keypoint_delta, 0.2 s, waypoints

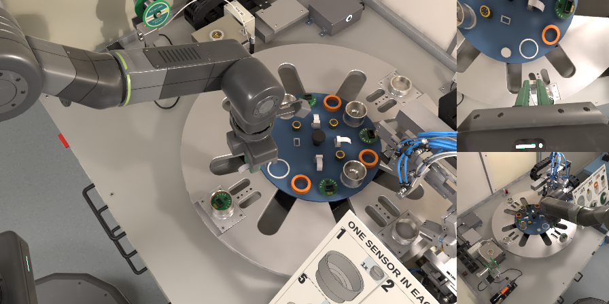R 24 793 444, 1 100 0, 37 0 -93, 13. Base. Camera 877, -2 86 51, 100 3 0

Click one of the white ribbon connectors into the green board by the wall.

R463501465501499487497499513 B500500500
